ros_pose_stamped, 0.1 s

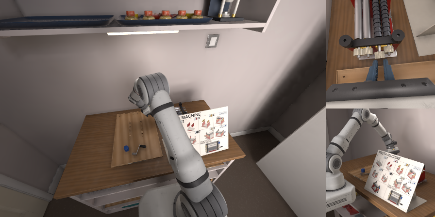R 641 81 967, 1 -53 -85, -100 -1 0, 13. Base. Camera 6 135 1608, 73 -14 -67, -18 -98 0
pose: {position: {x: 0.6414, y: 0.0814, z: 0.9669}, orientation: {x: 0.681, y: -0.677, z: 0.197, w: 0.194}}
gripper: {position: 0.0130}
base: {forward: 0.0000, left: 0.0000, turn_left: 0.000}

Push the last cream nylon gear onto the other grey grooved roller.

pose: {position: {x: 0.6421, y: 0.0732, z: 0.9666}, orientation: {x: 0.681, y: -0.677, z: 0.197, w: 0.194}}
base: {forward: 0.0001, left: 0.0000, turn_left: 0.000}
